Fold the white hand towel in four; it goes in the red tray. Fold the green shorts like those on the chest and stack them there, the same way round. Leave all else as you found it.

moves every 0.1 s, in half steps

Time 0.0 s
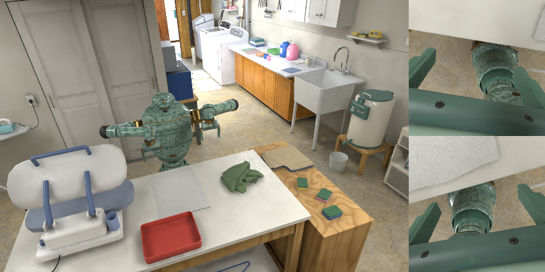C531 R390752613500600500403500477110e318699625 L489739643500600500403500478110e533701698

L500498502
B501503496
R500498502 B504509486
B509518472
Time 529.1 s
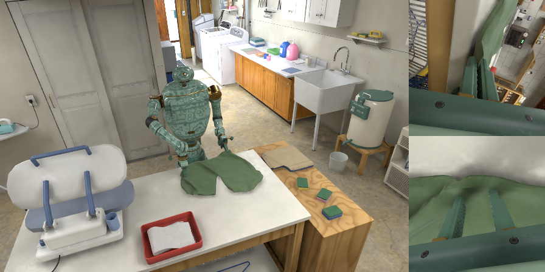C531 R441784605502600492478508597035e389703654 L519786664522534409508406467003e505772786

hold
R500502502
R500502502
hold
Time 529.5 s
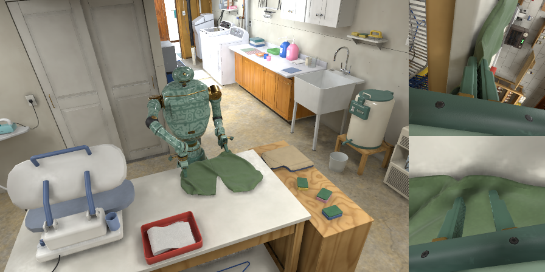C531 R441785605502600492478508597035e389703654 L519786664522534409508406467003e505772786

hold
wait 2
R500502500
hold
hold
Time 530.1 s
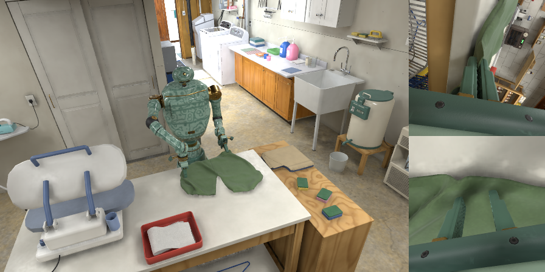C531 R441785605502600492478508597035e389703654 L519786664522534409508406467003e505772786

R500500502
R500502502
R500502500
R500502500
R500502500
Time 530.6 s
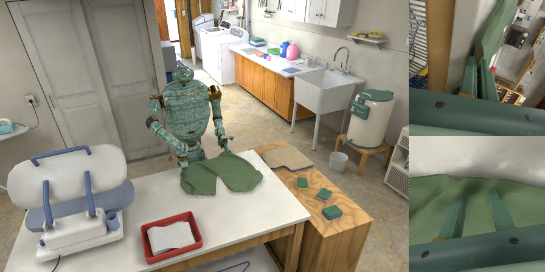C531 R441786605502600492478508597035e389704654 L519786664522534409508406467003e505772786

R500504500
hold
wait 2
R500504498
R497502492
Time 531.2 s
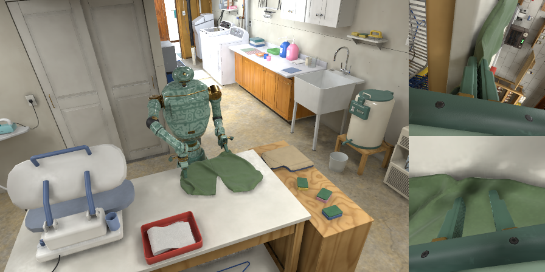C531 R441786605502600492478508597035e390704654 L519786664522534409508406467003e505772786

R496502485
R495502481
R495502481
R495502481
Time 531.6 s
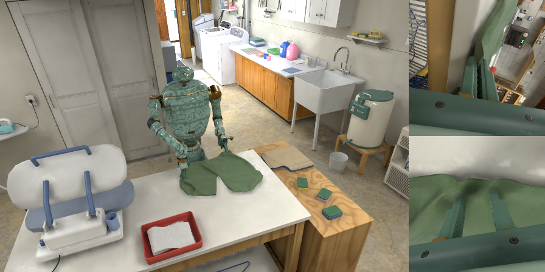C531 R440786601502600492478508597035e391705654 L519786664522534409508406467003e505772786

R495502481
R493502479
R493502479
R495502481
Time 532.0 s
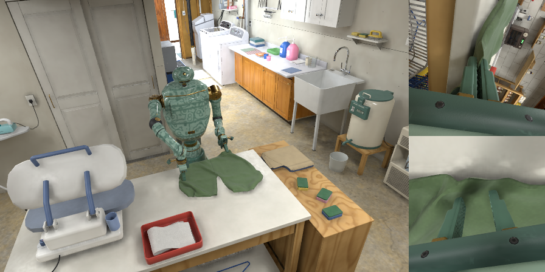C531 R439786597502600492478508597035e394707654 L519786664522534409508406467003e505772786

R495502481
R495502481
R494502483
hold
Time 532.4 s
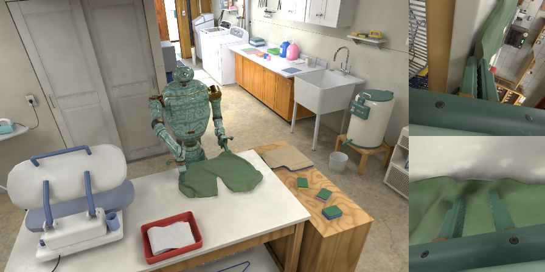C531 R438786594502600492478508597035e398709655 L519786664522534409508406467003e505772786

hold
hold
R499502496
hold
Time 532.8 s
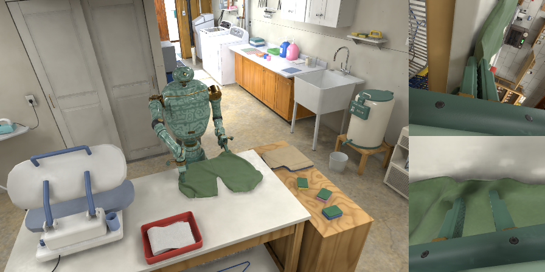C531 R438786594502600492478508597035e398710655 L519786664522534409508406467003e505772786

hold
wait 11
L498490500501502494500
L498480500502506486500e523500497
L496470497505508479500e533500493
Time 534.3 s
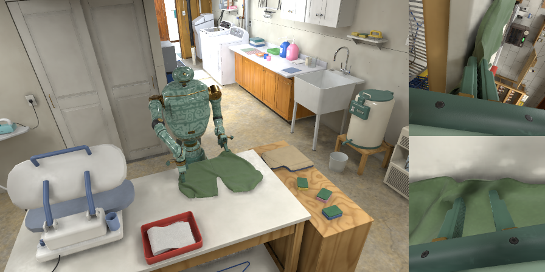C531 R438786594502600492478508597035e398710655 L519784664522534408505406466003e507772786

L495462495506510475500e534500489
L493458493506510473500
L491460495506512471500
L489460494506512471500
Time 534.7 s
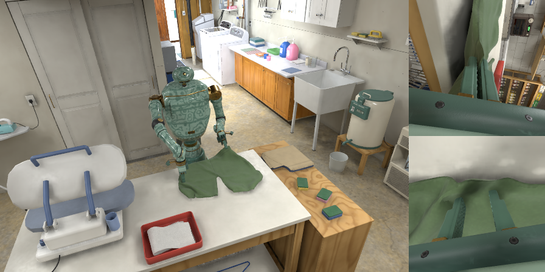C531 R438786594502600492478508597035e398710655 L517775663521534408482409462003e514772783

L489462494506510471500
L487462494506510471500
L485464494506512471500
L483466493506512471500e523502469
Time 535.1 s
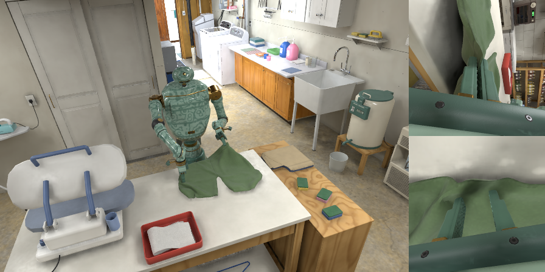C531 R438786594502600492478508597035e398710655 L515768662521534408463416460003e518773778

L479466491508510471500e517504464
L475466490506510471500
L473468490506510471500
L473470492506510471500
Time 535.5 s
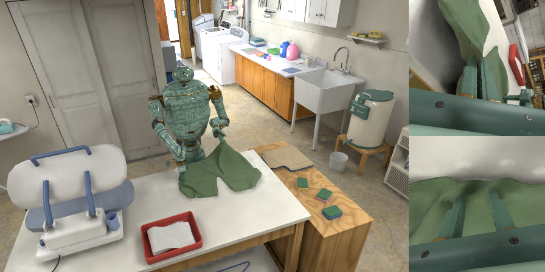C531 R438786594502600492478508597035e398710655 L510761659521534408440430460003e520774770

L469470492506512471500
L467472489508512471500
L465474489508510473500e492504454
L471480492505508479500e495502463
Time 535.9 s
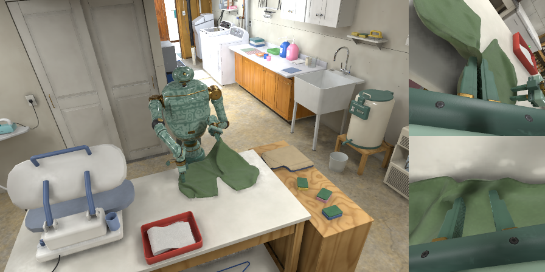C531 R438786594502600492478508597035e398710655 L503755657521534409424447462003e518775761

L479486495502506484500
L488492496501504490500
hold
hold
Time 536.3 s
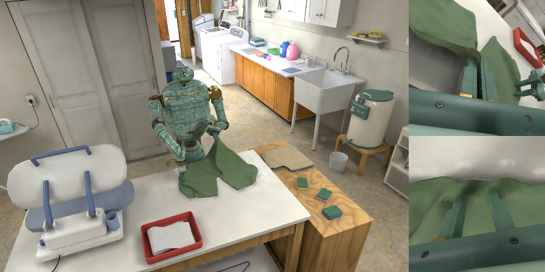C531 R438786594502600492478508597035e398710655 L500753656521534408419453464003e518775758

hold
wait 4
B504500500
B510500500
B514500500
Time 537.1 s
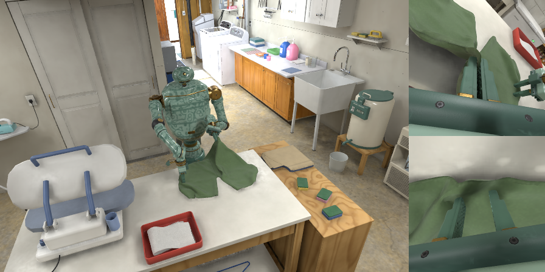C531 R438786592502600492478509597035e399710654 L500753655521534408419453464003e518775756

B515500500
B513500500
hold
hold
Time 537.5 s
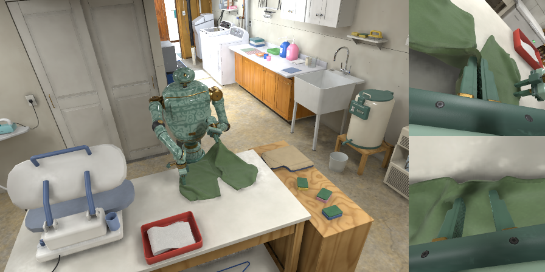C531 R439786587502600492478508597035e400709649 L502753649521534408419453464003e519775751

hold
hold
hold
hold
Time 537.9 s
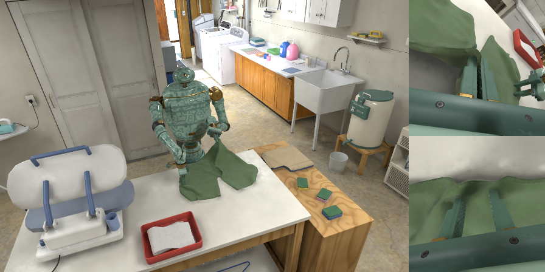C531 R439786587502600492478508597035e400710649 L502753650521534408419453464003e519775751

hold
R500500500500500500500
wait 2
L498498500
L492498499501502494500
L482496497502504486500
